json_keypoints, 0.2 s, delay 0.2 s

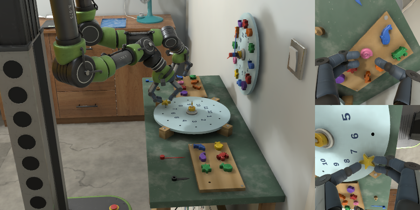R 397 57 63, 7 0 -100, -100 1 -7, 26, tips 0 -21 129, 12 21 130, -12 21 130. L 497 346 40, 5 4 -100, 77 63 7, 31, tips 0 24 129, 12 -24 130, -12 -24 130. Base. Camera 277 -1315 728, 6 89 -44, 100 -7 -1
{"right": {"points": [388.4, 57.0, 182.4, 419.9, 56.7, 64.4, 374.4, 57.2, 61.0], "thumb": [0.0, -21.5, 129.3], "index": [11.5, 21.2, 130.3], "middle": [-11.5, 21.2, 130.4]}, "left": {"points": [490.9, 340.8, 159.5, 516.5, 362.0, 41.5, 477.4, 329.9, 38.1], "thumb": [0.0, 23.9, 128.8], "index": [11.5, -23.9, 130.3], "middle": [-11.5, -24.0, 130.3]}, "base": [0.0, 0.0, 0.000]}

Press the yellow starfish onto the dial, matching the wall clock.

{"right": {"points": [388.0, 56.3, 171.8, 412.1, 56.1, 53.3, 381.6, 56.4, 51.0], "thumb": [0.0, -12.6, 124.5], "index": [11.5, 15.0, 127.6], "middle": [-11.5, 14.9, 127.7]}, "left": {"points": [491.0, 339.9, 142.1, 516.4, 361.0, 24.0, 477.9, 329.5, 20.7], "thumb": [0.0, 24.5, 129.2], "index": [11.5, -22.4, 130.1], "middle": [-11.5, -22.4, 130.1]}, "base": [-0.1, 0.0, 0.000]}
